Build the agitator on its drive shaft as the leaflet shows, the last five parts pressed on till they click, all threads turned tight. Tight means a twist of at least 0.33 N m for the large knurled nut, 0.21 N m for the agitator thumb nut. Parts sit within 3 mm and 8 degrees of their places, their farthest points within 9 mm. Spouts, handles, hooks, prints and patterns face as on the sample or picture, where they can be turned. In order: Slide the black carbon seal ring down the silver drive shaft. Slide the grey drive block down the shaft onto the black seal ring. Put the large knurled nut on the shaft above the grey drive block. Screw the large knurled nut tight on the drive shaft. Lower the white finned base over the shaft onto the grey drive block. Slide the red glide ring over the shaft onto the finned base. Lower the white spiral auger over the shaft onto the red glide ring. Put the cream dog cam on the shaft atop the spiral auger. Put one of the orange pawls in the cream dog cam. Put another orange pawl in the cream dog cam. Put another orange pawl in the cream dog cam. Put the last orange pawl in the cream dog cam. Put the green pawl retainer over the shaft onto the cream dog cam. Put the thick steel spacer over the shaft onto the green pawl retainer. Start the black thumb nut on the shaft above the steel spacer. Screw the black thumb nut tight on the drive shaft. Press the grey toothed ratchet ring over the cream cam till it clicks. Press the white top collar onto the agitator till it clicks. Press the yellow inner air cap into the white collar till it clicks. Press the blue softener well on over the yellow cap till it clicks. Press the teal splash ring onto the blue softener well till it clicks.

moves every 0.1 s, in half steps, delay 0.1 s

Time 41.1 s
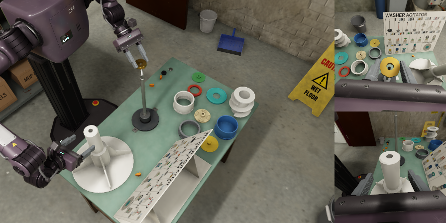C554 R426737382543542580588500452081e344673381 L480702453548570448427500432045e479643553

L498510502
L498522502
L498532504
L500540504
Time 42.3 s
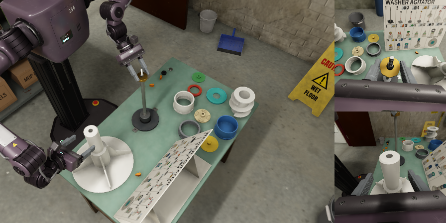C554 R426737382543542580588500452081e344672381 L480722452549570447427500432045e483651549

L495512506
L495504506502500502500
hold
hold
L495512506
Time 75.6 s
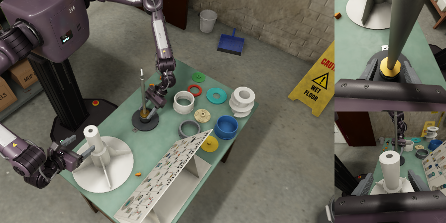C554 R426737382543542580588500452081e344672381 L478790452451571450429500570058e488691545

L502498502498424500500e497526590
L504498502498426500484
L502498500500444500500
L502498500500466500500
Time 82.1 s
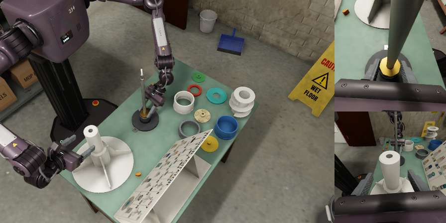C554 R426737382543542580588500452081e344673381 L478790452451571449428500569047e488692546

R510510523 L498498502498504500513
R517522536
R520530544
R520530542
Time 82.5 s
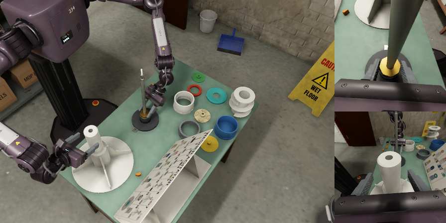C554 R430742389543542580588500452081e342676381 L478790452450571449429500570060e488692546

R516526538
R511518527
R508510519500502500460
R503504510500500500460
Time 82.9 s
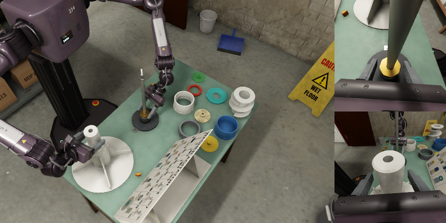C554 R433746395543542580588500452081e341678381 L478790452450571450429500571060e488692546

R500500504500500500460
hold
hold
R498498502500500500460
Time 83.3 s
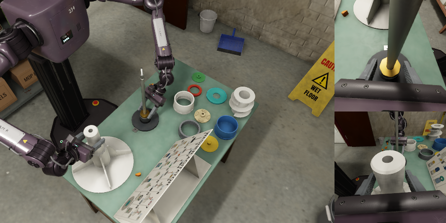C554 R434747395543542580588500452055e341678381 L478790452450571450429500571060e488692546

R498498502500500500460
R498498502500500500490
R498496502500500500490 L500496504
R498486502500500500490 L503488508
R500470502 L513478515500500500536
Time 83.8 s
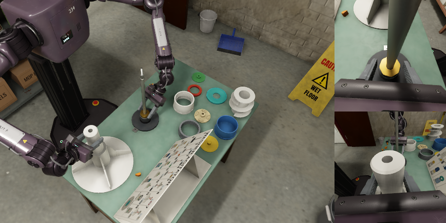C554 R433746395543542580588501452054e341678382 L478789453450571450429500571060e488691546

R506440501498502498500 L526462527500498500500
R510418499 L538454540500494500500e505466533
R511404495500502496500 L557462552498482502500e501476552
R513398493502504498500 L576478562496468502500e497496572
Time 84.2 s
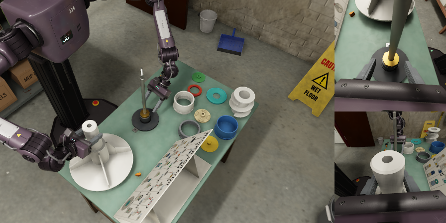C554 R435731394544543579587501451054e338676382 L487781460453570446425500566082e489685556

R513398493502504498500 L592488567496460504500e488506577
R513400495500504496500 L598494572496456504500e485512575
R513402495500504496500 L599500574496454502500e481516571
R513400495500504498500 L597500574494454501500e480516562
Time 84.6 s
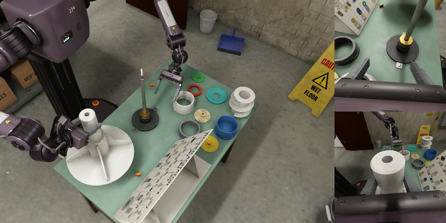C554 R438710392547543577585501448054e338673383 L509779476472568432407500537096e486687574

R513400495500504498500 L599504574494454501500e479514550
R512402497500504496500 L601512574494452501500e482520538
R512400499502504496500 L597520574494454499500
R512400501502506498500 L594528571494456499500
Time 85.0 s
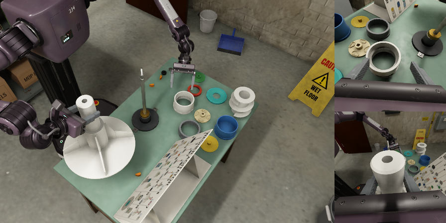C554 R441689390550542576584501445054e341667383 L531782491498564423400500503096e481691584

R514402501e520460502 L579538560496460500500
R514402503500504498500e518454506 L560544548496466498500
R513402507498504498500e519454508 L537536530496476498500
R515402513498504498500e519456510 L519524516498486500500
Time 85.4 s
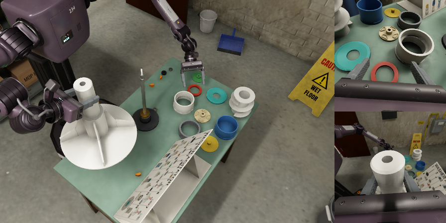C554 R445668391552543574581501442054e345658384 L545791502518562423403500477096e479698585

R516404520500504498500 L506510505
R520408526500504498500 L500502502500498498500
R524414539500504498500
R529422553500504498500
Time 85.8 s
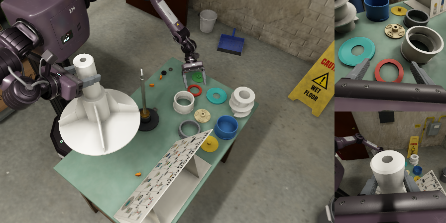C554 R450648396554543572580501440054e350650386 L547792502520562424403500475096e479699585

R532438565500506498500
R535452574
R537468578500504498500
R538480584500504500500
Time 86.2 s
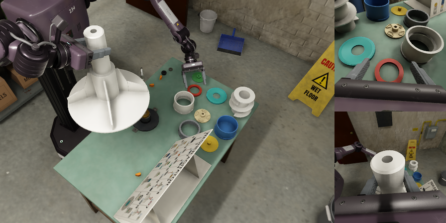C554 R458637412557542570577500437054e354651385 L547792502520562424403500475096e479699585

R538492586500504500500
R538500588498504500500
R538506586498504500500
R538508586498504500500
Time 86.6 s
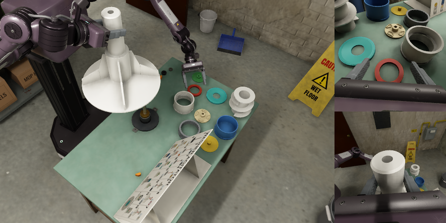C554 R468637431560542569575501434054e360653384 L547792502520562424403500475096e479699585

R540512584498504500500
R540516582500504500500
R537516578500504500500
R531514569498504500500
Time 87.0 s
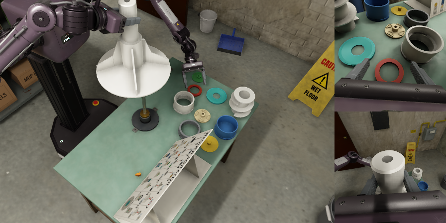C554 R478641449562542567573501432054e370653385 L547792502520562424403500475096e479699585

R521510548 L496498502
R511506529
R503502510
hold
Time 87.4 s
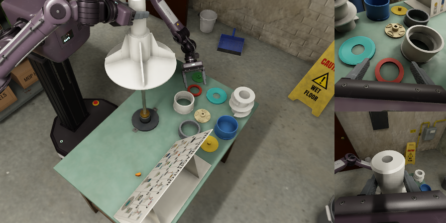C554 R482643457562542566573500431054e375651386 L547793503520561424403500475096e479699585

hold
hold
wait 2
R494496499 L498496498
R492496497
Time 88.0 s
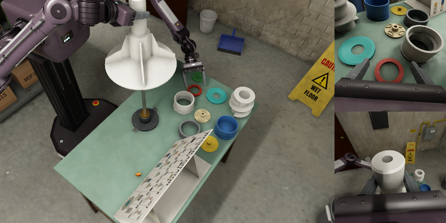C554 R482643457562543566573500431054e375651386 L547793502520562424403500475096e479699585

hold
hold
hold
R496506502500502498500
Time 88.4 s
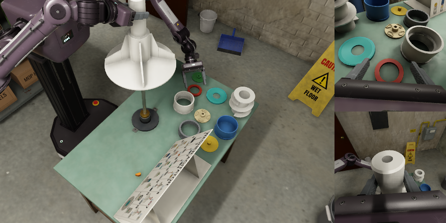C554 R481643457562543566573500431054e375652386 L547792502520562424403500475096e479699585

R496520504500504498500
R494532501
R494540499e493514493 L496496500
R496546498
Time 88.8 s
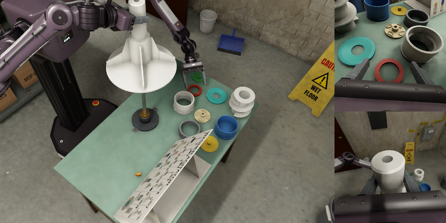C554 R482651457564542565571500430054e373655385 L547792502520562424403500475096e479699585

R494544499
R494544499
R494544499
R496546500
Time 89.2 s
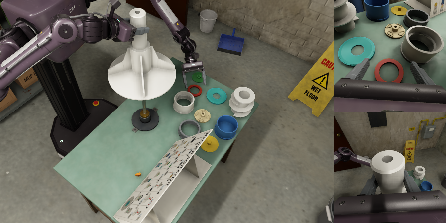C554 R482662457564542565571499430054e371660383 L546792502520562424403500475096e479699585

R496544500
R494546499
R494546499
R494546499
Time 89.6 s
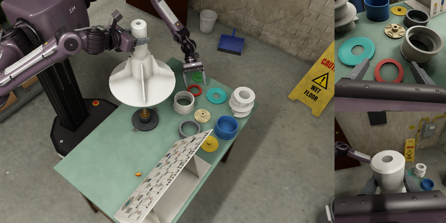C554 R481673457564542564571500430054e369664381 L546792502520562424403500475096e479699585

R496544500
R496548500e498510498
R496550500
R494552499
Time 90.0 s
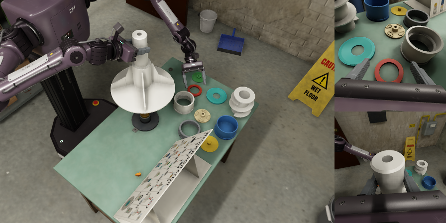C554 R482684457564542565571499430054e368668381 L546792502520562424403500475096e479699585

R494556499
R496558500
R496558500
R496560500
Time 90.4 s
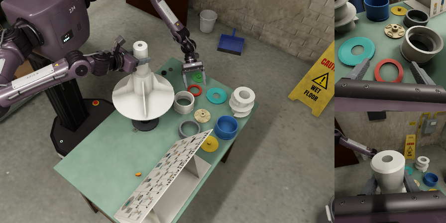C554 R482698457564541565571499430054e367673380 L546792502520562424403500475096e479699585

R496560502
R496560502
R496560504
R496560502
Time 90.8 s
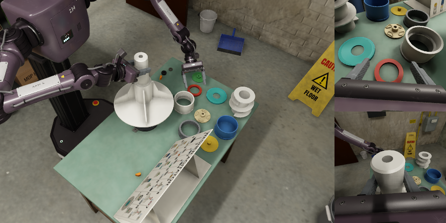C554 R482712457564542564571499430054e368679380 L546792502520562424403500475096e479699585

R496558504e510516501
R496558504e514514501
R496552504
R496542504
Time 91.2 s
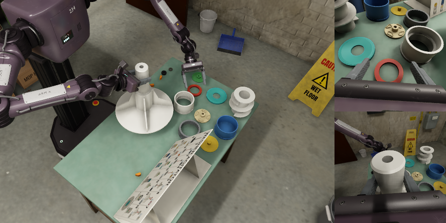C554 R482726457564542564571499430054e369683380 L546792502520562424403500475096e479699585

R496530504 L498500502
R496520504 L498510500
R496518504 L496520500
R498520504 L496532500
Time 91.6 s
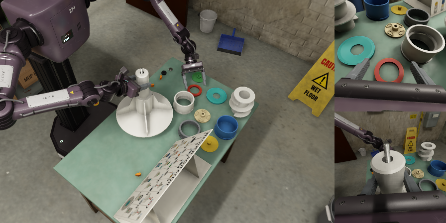C554 R482732457564542564571499430054e370685380 L546795502520562424403500475096e479701584

R496520504 L500536502
R496518504 L498530500
R498518504 L498518502500498500478
R498514504 L498508502
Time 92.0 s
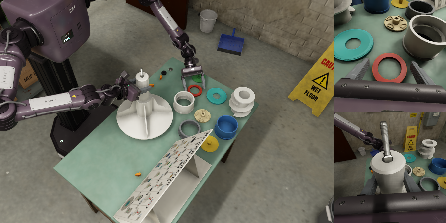C554 R482738457564542564571500430054e370687380 L547802502520562424403500474096e479706580

R496510504
R496504504
hold
hold
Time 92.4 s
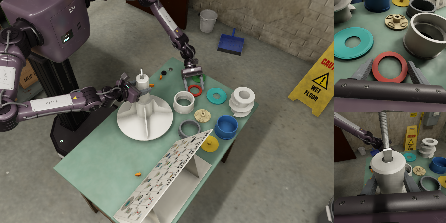C554 R482739457564542564571499430054e371688380 L546802502521562424403500474080e479706580

hold
L498496500500500500492
hold
hold
L498498502
hold
hold
R497502506500500502523
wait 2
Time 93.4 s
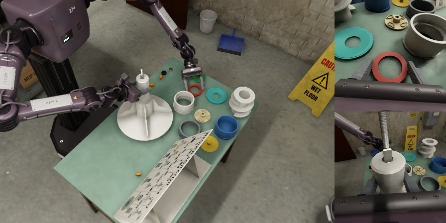C554 R482739457564542564571499429054e371688380 L546802502521562424403500474080e479706580

hold
hold
hold
R493496493 L496490500
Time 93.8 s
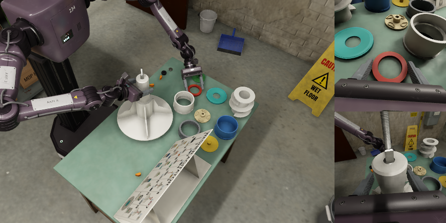C554 R482739458564542564571500430077e371688381 L547802502521562424403500474080e479706580

R485490487 L496478500500502500500
R474480475 L498458500500504500500
R463470462 L496434500500510500500
R459468450498500502500 L492410497500516500500
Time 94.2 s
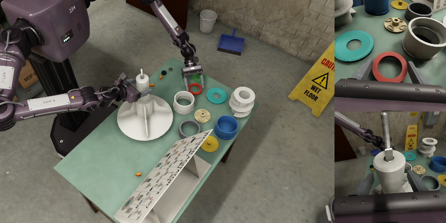C554 R478737454564542564571500430077e364686379 L546796502519562424403500476080e479701584

R462474438493504507500 L490394497500522500500e508436517
R471486427487510515500 L488384495500524500500
R480502416478512522500 L487382493500524500500
R483518404473516530500 L483382490500524500500
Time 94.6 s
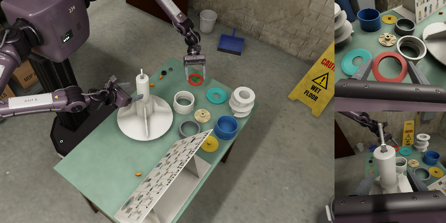C554 R471732439563552558567500426077e354681379 L544772501507562421400500492080e479687589

R480528392470520537500e514468501 L479382488500524502500
R471536387470522541500e522466500 L473384483500524502500
R463546388470522541500 L470386481500524500500
R454556393472522543500 L464388478500524500500
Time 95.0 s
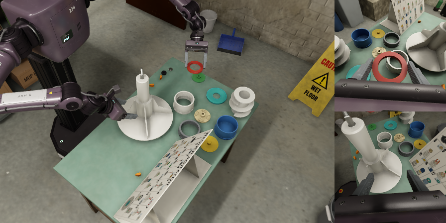C554 R465739415551579535555501417077e356675379 L540747498492561421400500510080e479676591

R447562402473522546500 L459388472500524500500e503450486
R438568418475522546500 L453394465500524500500e504448480
R428568435478520544500 L446400461500524500500
R426562455480518540500 L436410456500524500500
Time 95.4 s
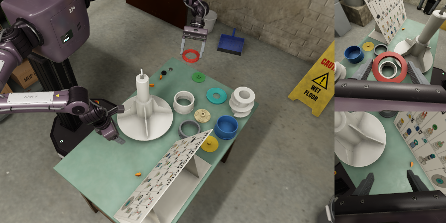C554 R453753395525596512540501409077e363673380 L530724492479561424404500527080e478666589

R432552475485516533500 L429418449500524500500
R447540491490512525500 L421430442500524500500
R464524499492508517500e528492505 L416442438500524500500
R480512500497504510500 L412456435500524500500e510476463
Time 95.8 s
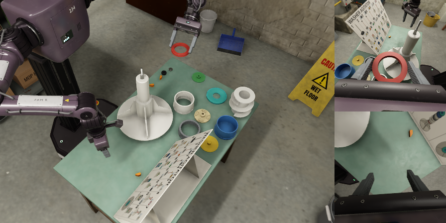C554 R440764390503600501530500405077e368673380 L514707480465562429410500544080e479659584

R490502501 L408466433500524502500
L406478431498524502500
L404492430498524500500
L412498435500520500500
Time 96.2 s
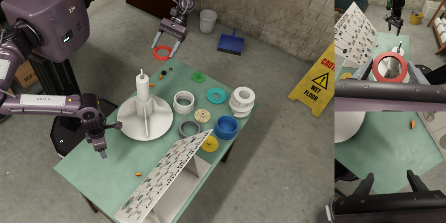C554 R438765390500600501529500404077e368672380 L494701465452561437420500560080e482657575

L425504447500518500500
R500498502 L442504460498514500500
L462502476498510500500e505496470
L479500488e502494480
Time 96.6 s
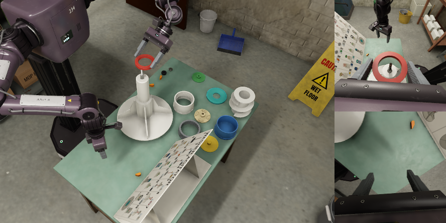C554 R438765390500600501529501404077e369672380 L479702453445562444429500570080e484656567

hold
L498500504500500500500
hold
hold
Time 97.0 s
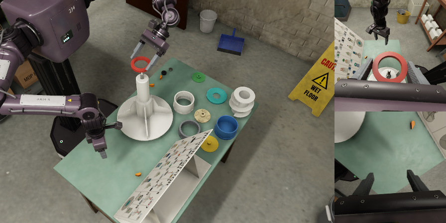C554 R438765390500600501529501404077e369672380 L477702452444561444429500571080e484656566

L500498502
hold
R502498504
hold
hold
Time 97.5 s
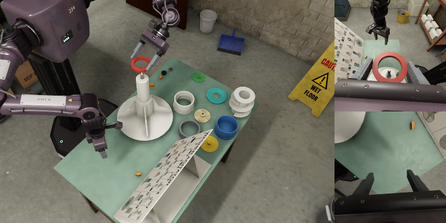C554 R439765390500600501529501404077e369672380 L477702452444562444429500571080e484656566

hold
L500508504
L500522504
L500534504
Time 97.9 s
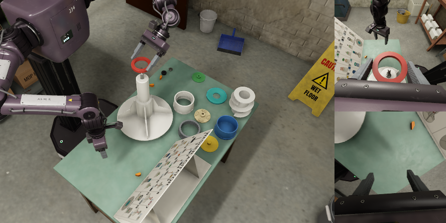C554 R439765390500600501529501404077e369672380 L478704452444562444429500571080e484657566

L498544504
L498548502
L498546502
L498540502
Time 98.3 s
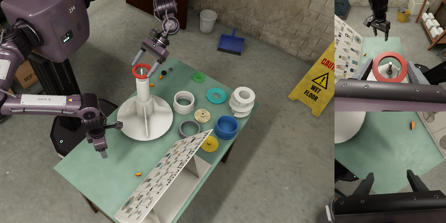C554 R439765390500600501529501404077e369672380 L478715452444561444429500571080e485661566

L498534502
L498528502
L498522504
L500516504
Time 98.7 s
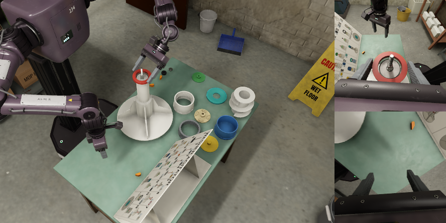C554 R439765390500600501529501404077e369672380 L477722452444562444429500571080e486664565

L500514502
hold
hold
hold
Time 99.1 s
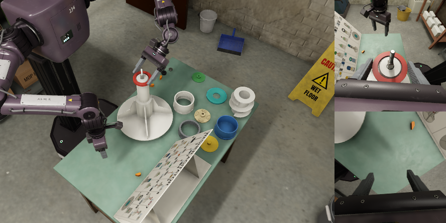C554 R439765390500600501529501404077e369672380 L478724452444562444429500571080e486665565

hold
hold
L500498504
L499500506
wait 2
